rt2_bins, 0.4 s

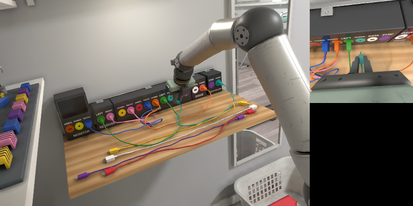R 663 -192 66, 47 -16 -87, -33 -95 0, 14. Base. Camera -17 473 482, 72 -57 -40, -66 -73 -15

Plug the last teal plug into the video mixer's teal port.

0 147 121 128 127 126 125 255 128 128 128
